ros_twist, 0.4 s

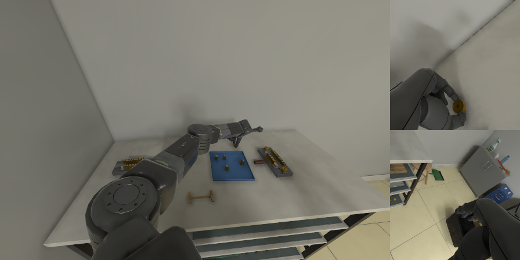R 321 -388 311, 0 0 -100, 100 0 0, 96, tips 15 -12 123, 21 106 124, 4 106 125, -13 107 122, -28 104 102. L 651 488 15, 0 0 -100, -53 -85 0, 12, tips 15 -28 125, 15 -65 126, 6 -44 74, -10 -40 66, -22 -39 59. Base. Head 56 32. Camera 55 73 576, 46 70 -54, 82 -57 -2

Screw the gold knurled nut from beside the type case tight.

right_twist: {linear: {x: 0.000, y: 0.000, z: 0.000}, angular: {x: 0.00, y: 0.00, z: 0.00}}
right_gripper: {position: 0.096}
right_thumb: {thumb_x: 0.000, thumb_y: 0.000, thumb_z: 0.000}
right_index: {index_x: 0.000, index_y: 0.000, index_z: 0.000}
right_middle: {middle_x: 0.000, middle_y: 0.000, middle_z: 0.000}
right_ring: {ring_x: 0.000, ring_y: 0.000, ring_z: 0.000}
right_little: {little_x: 0.000, little_y: 0.000, little_z: 0.000}
left_twist: {linear: {x: 0.000, y: 0.000, z: 0.000}, angular: {x: 0.00, y: 0.00, z: 0.00}}
left_gripper: {position: 0.000}
left_thumb: {thumb_x: 0.002, thumb_y: -0.035, thumb_z: -0.012}
left_index: {index_x: 0.005, index_y: 0.031, index_z: -0.012}
left_middle: {middle_x: 0.000, middle_y: 0.000, middle_z: -0.007}
left_ring: {ring_x: 0.000, ring_y: 0.000, ring_z: -0.006}
left_little: {little_x: 0.002, little_y: 0.000, little_z: -0.005}
cmd_vel: {linear: {x: 0.000, y: 0.000}, angular: {z: 0.000}}
head: {pan: 0.00, tilt: 0.00}
